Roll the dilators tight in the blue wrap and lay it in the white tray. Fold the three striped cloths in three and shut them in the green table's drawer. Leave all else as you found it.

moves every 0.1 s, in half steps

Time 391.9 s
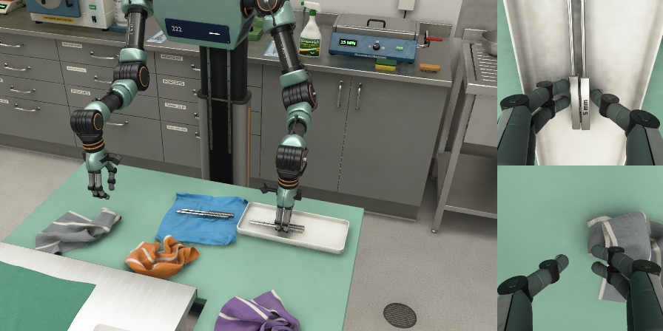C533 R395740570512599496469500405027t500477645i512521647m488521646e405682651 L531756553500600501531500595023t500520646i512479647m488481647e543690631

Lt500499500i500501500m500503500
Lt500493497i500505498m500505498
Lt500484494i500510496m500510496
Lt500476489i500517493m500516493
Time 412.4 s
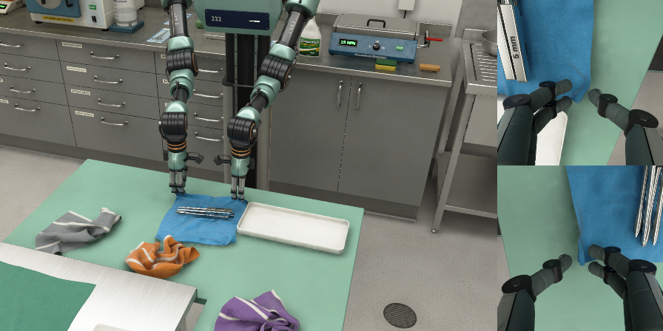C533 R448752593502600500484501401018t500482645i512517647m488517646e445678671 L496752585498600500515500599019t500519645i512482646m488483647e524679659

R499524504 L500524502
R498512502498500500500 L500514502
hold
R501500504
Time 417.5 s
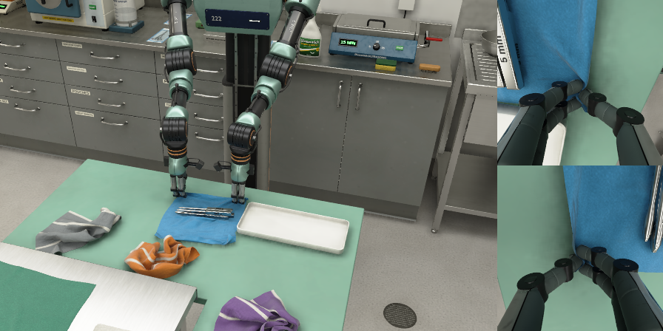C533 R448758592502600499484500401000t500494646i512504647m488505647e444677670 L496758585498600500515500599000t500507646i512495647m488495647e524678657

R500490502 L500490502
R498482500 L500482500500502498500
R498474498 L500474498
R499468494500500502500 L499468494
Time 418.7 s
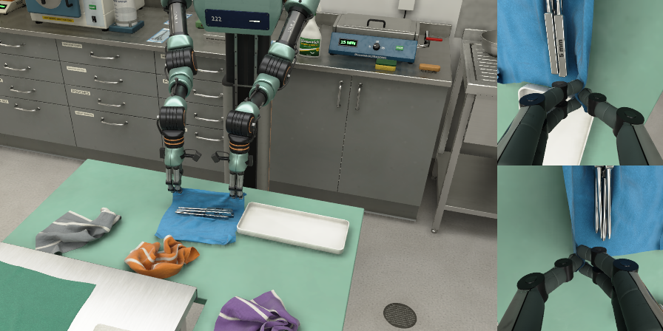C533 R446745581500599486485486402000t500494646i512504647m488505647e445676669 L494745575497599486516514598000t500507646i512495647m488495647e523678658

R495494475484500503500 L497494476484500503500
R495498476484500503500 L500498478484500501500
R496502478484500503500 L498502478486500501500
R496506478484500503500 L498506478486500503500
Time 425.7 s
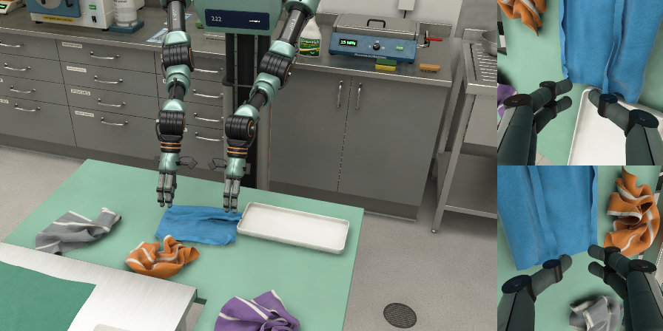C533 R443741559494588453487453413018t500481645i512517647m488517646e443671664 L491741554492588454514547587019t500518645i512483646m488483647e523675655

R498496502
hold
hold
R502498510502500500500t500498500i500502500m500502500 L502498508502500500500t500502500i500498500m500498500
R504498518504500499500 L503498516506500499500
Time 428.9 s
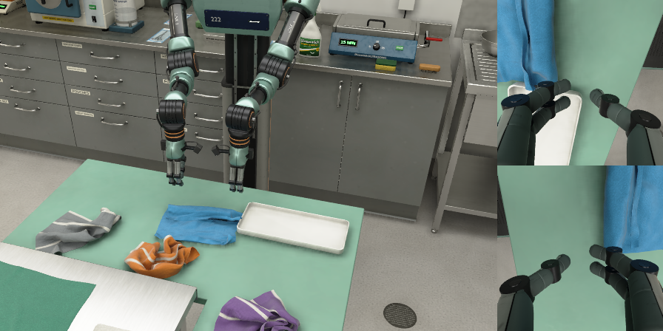C533 R448740586502600498483499401022t500480645i512519647m488519646e446678667 L495740578498600499517501599023t500520645i512481646m488481647e522678654

B544500502
B550499502
B554499502
B555500501
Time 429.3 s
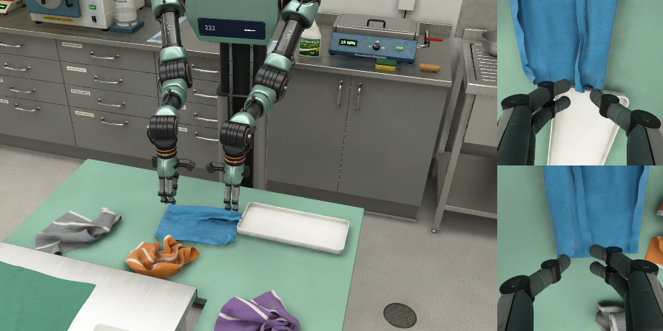C533 R444741563502600499483499401022t500480645i512519647m488519646e442678647 L492741555498600500516500599023t500520645i512481646m488481647e519678634

B553500501
B548500502
B540500502
B532500501
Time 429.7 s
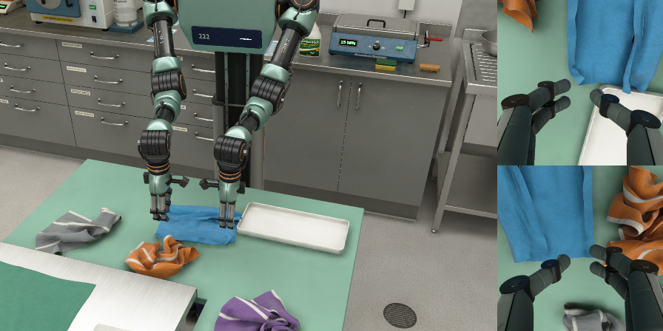C533 R442741543502600499484499401022t500480645i512519647m488519646e440679627 L489741536498600500516500599023t500520645i512481646m488481647e516678615

B521500500
B509500500
hold
hold
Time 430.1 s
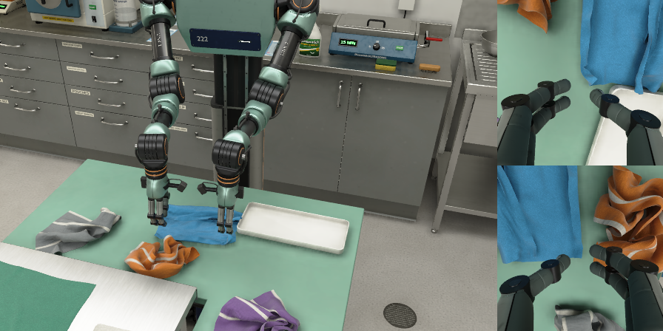C533 R441741540502600499484499401022t500480645i512519647m488519646e439679622 L489741532498600500516500599023t500520645i512481646m488481647e515679610

hold
hold
hold
hold
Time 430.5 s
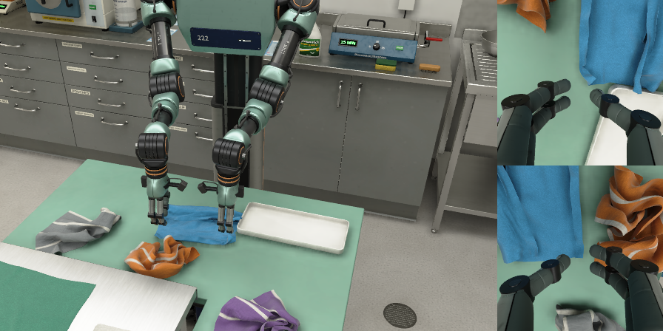C533 R441741540502600499484499401022t500480645i512519647m488519646e439678621 L489741533498600500516500599023t500520645i512481646m488481647e515678609

hold
R501496506
hold
hold
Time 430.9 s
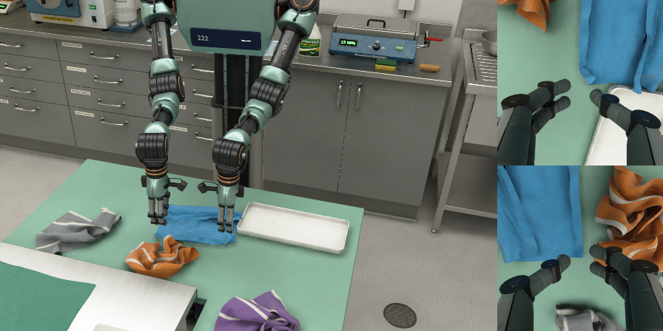C533 R441741540502600499484499401022t500480645i512519647m488519646e439679621 L489741533498600500516501599023t500520645i512481646m488481647e515678609

R498502502 L498502502
R499508504 L497508505500502500500
R500516508 L496516509500504500500
R498522511 L492522514500506500500
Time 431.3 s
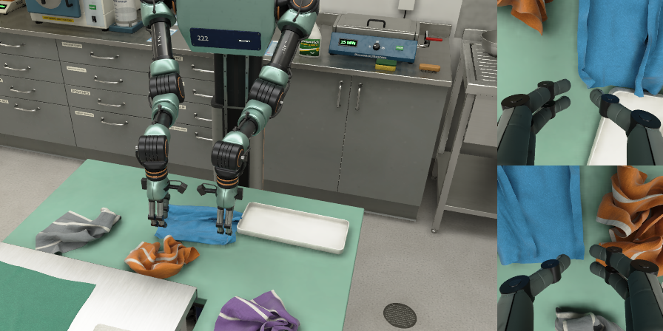C533 R441744541502600499484499401022t500480645i512519647m488519646e439679622 L488744534498600500518500598023t500520645i512481646m488481647e515679609

R498528511 L492528514500506500500
R498532511500498502500 L492532512500506500500
R498534509 L493534507500506500500
R499534506 L495534505
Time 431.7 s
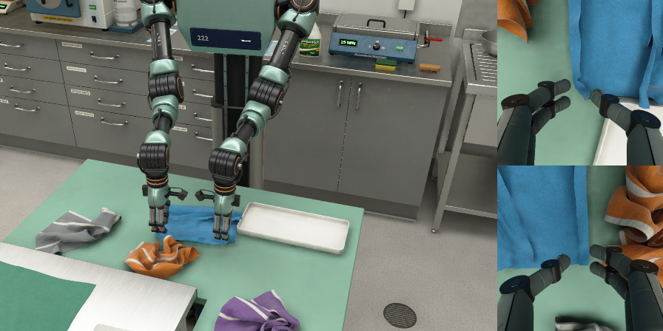C533 R441751543501600499485500401022t500480645i512519647m488519646e438680622 L486751535498600500522500598023t500520645i512481646m488481647e515678610

R499532504 L499532504500502500500
R499528504 L501528504
R499520504 L501520504
R500512502 L501512504
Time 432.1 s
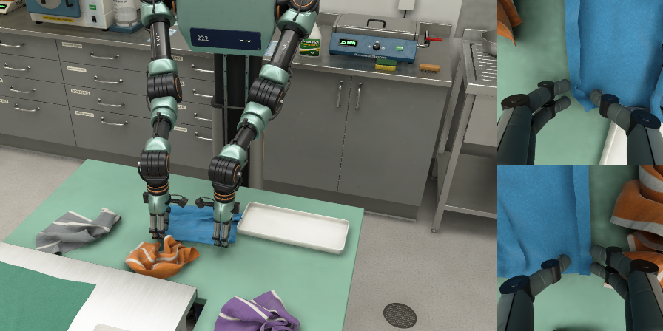C533 R441756543501600499485500401022t500480645i512519647m488519646e437679621 L486756536499600501522500597023t500520645i512481646m488481647e515677608

R500504502
hold
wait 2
L500498502
R501500504 L500502502
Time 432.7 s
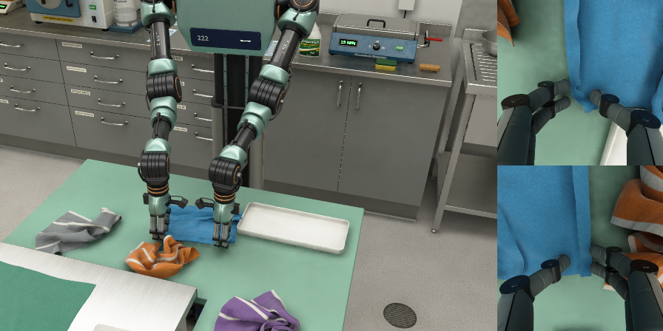C533 R441757543501600499485499401022t500480645i512519647m488519646e437678621 L486757536499600500522500597023t500520645i512481646m488481647e515677607

R501502504 L500502502
R500504502 L501502504
R500502502 L501502504
hold
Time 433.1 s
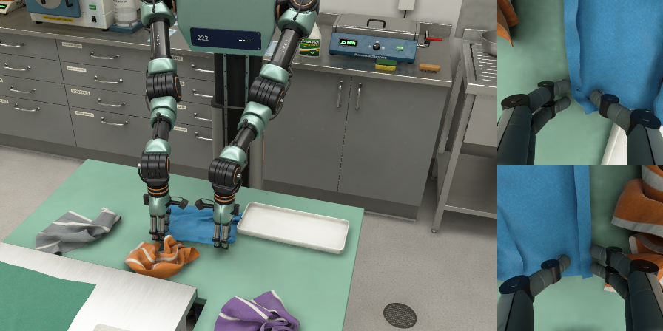C533 R441758543501600499485500401022t500480645i512519647m488519646e436678620 L486758536499600500522500597023t500520645i512481646m488481646e515676607

R498502502 L501502504
L501504504
Lt500500501
Rt500500501
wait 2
R500504502
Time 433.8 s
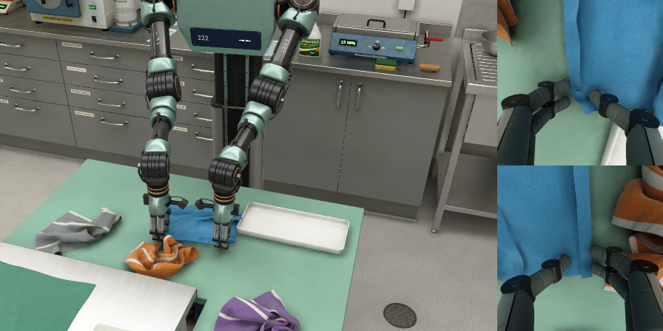C533 R441758543502600499485500401021t500480646i512519647m488519646e436678620 L486758536499600500522500597022t500520645i512481646m488481646e515675606

hold
hold
Rt500505500i500495500m500496500 Lt500495500i500505500m500505500
hold
R501502504t500505500i500495500m500496500 L500502502t500495500
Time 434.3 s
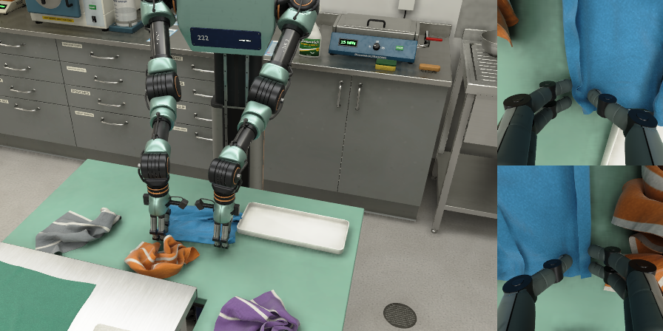C533 R441758543502600499485500401016t500483645i512516647m488517646e436677620 L486758536499600500522500597016t500516645i512484647m488484646e515675606

Rt500505500i500495500m500496500 Lt500495500i500505500m500505500
R500502502500500500500t500505500i500495500m500496500 Lt500496500i500505500
Ri500495500m500496500 L501504504t500496500i500505500m500505500
Rt500504500i500495500m500496500 Lt500496500i500505500m500505500
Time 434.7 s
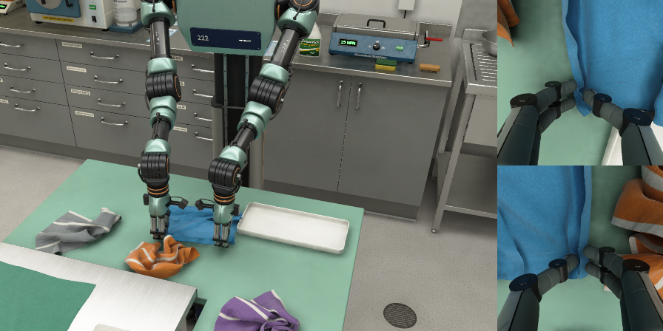C533 R441758543502600500485500401006t500488645i512512647m488513646e436677620 L486758536499600500522500597007t500512645i512488647m488488646e515675606

R499504504t500504500i500495500m500496500 Lt500496500i500505500
Rt500504500i500495500m500495500 L501502506t500496500i500505500m500504500
Rt500504500i500494500 Lt500496500i500505500m500505500
R501502504t500504500m500495500 Lt500496500i500505500
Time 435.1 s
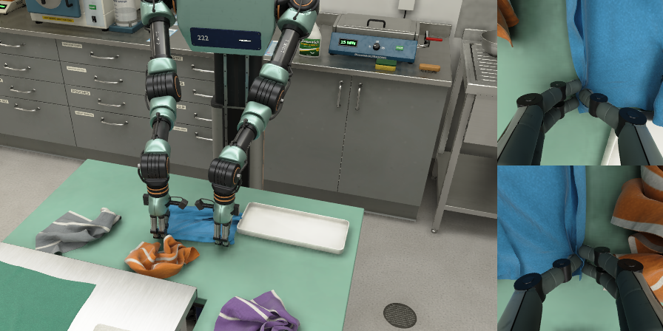C533 R441758542502600499485499401000t500493645i512506647m488508646e436678620 L486758536499600500522500597000t500507645i512494647m488493646e515676606

Rt500504500i500494499m500495500 Lt500496500i500505500m500505500
R501504504t500505500m500495500 Lt500501500i500505500m500505500
Rt500500499i500495499m500494500 Li500505499m500506499
Rt500506497i500494497m500494497 Lt500493497i500506497m500506497
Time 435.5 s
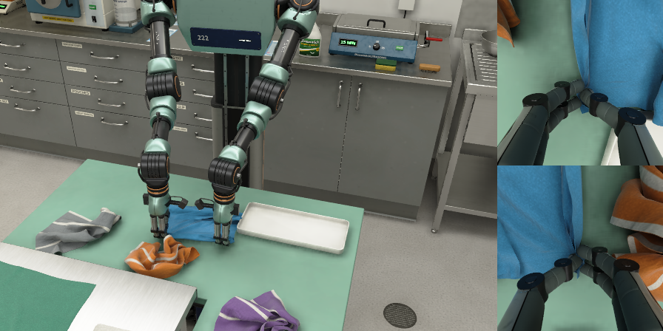C533 R441757542501600499485499401000t500493646i512504648m488505648e436677620 L486758536498600500522500597000t500509646i512497648m488496647e515676606

Rt500517491i500486493m500487493 Lt500482492i500513493m500512494
R501504506t500526485i500480489m500481489 Lt500474486i500519489m500518490
R499502506t500528483i500478488m500479488 Lt500473484i500521488m500520489
hold
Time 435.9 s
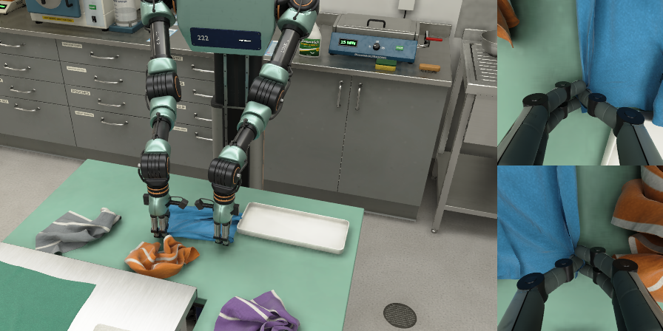C533 R441758543502600499485500401000t500495645i512502647m488505647e436678620 L486758536498600500522500597000t500506645i512499646m488496647e515676606

R499502504t500526484 L503502504
hold
R499504504
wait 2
L502504502
R499502504
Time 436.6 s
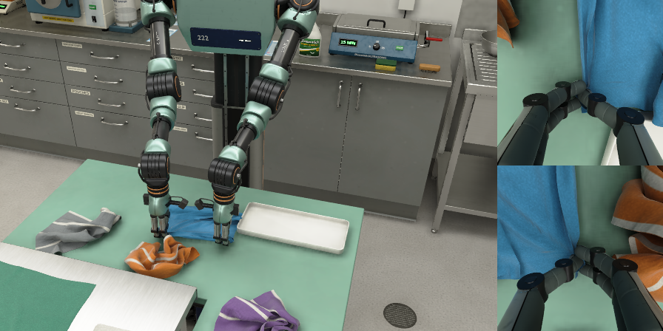C533 R441758543502600499485499401000t500495645i512502647m488505647e436678620 L486758536498600500522500597000t500506645i512499646m488496647e515676606

hold
R498504502
L503502504
hold
R499504504
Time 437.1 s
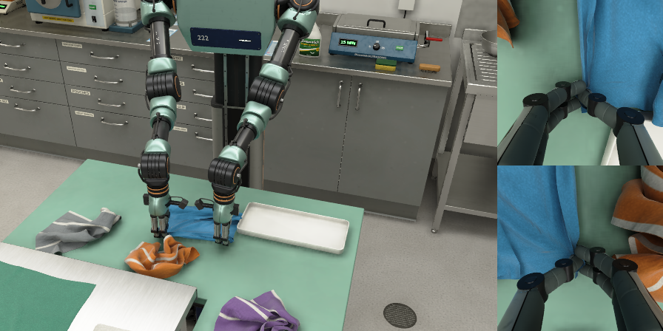C533 R441758543502600499485500401000t500495645i512502647m488505647e436677620 L486758536498600500522500597000t500506645i512499646m488496647e515676606

hold
hold
R499500504 L503498504
R499494504502500498500 L505492503500498502500
R499482506501500496500 L505480503501496504500
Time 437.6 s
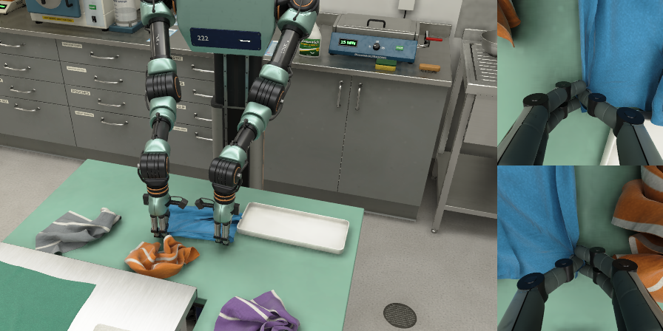C533 R441758543502600500485500401000t500495645i512502646m488505647e436678620 L486757536498600501522500598000t500506645i512499646m488496647e515677607

R499468506499500496500 L503468504501496504500i500519489
R500464508499500496500 L503464506501498504500
R500462508 L503462506500498502500
R500464508502500498500 L503464507502498502500
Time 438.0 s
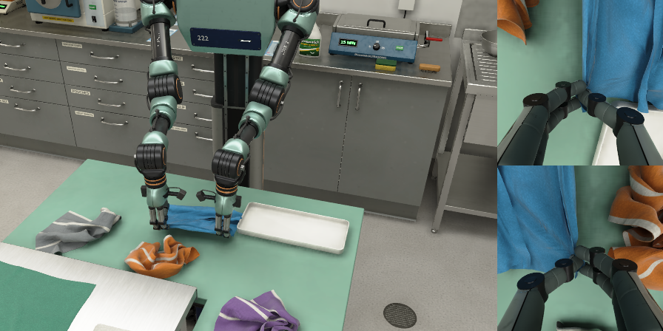C533 R441751543505600500485500401000t500495645i512501646m488505647e437681623 L486751536495600501520500598000t500506645i512499646m488495647e516679610

R501468508 L501466508
R501476506502500500500 L501476508502500500500
R501484506 L501484506
R499490504
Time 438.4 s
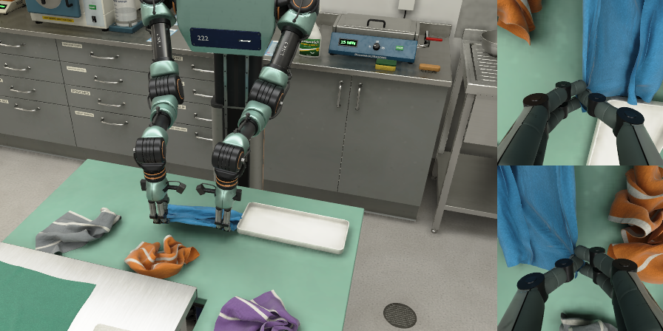C533 R441746544506600501485502401000t500495645i512501646m488505647e438681624 L486746537495600502519499598000t500506645i512499646m488495647e515680611

hold
hold
hold
B499500500
R500498502 B489500500
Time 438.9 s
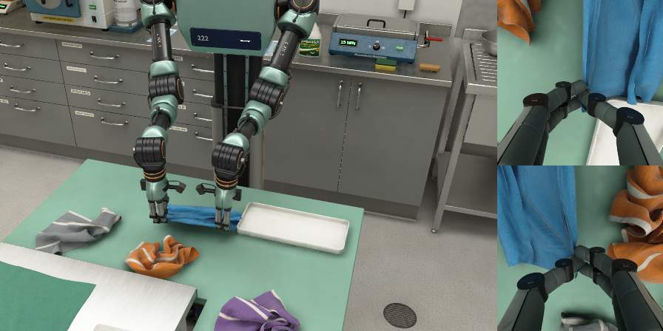C533 R441746545506600501485502401000t500495645i512501646m488505647e438681624 L486746537495600503519498598000t500506645i512499646m488495647e515680612

B474500500
B458500500
B450500499
B451500499
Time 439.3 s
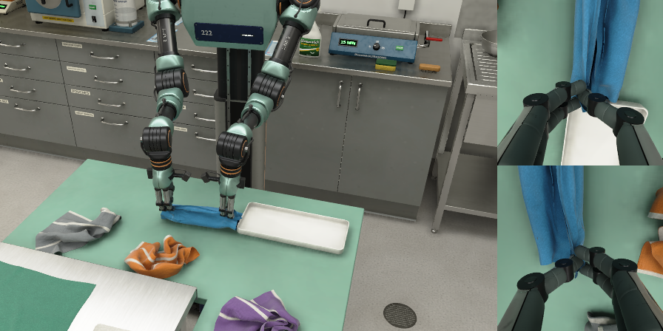C533 R443746559506600501484502401000t500495645i512501646m488505647e440682640 L488746552495600503519498598000t500506645i512499646m488495647e517681627

B459500500
B473500500
hold
hold
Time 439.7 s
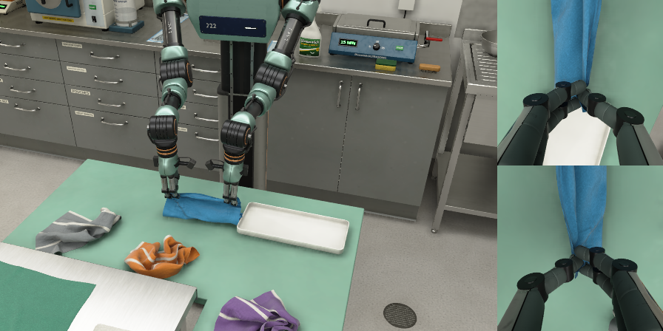C533 R445745573506600500484501401000t500495645i512501646m488505647e441681651 L490745565495600502519499598000t500506645i512499646m488495647e519680638

hold
hold
hold
hold
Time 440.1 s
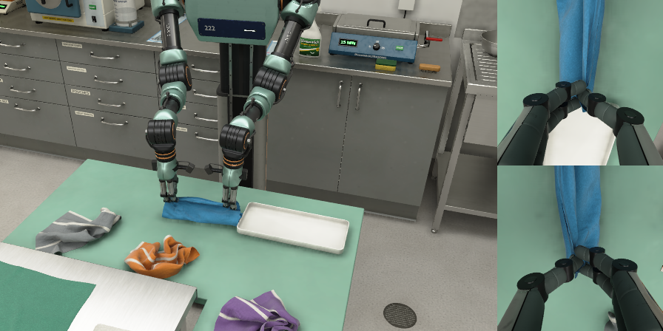C533 R445746571506600501484502401000t500495645i512501646m488505647e442682650 L490746563495600503519498598000t500506645i512499646m488495647e519680638

hold
hold
hold
hold
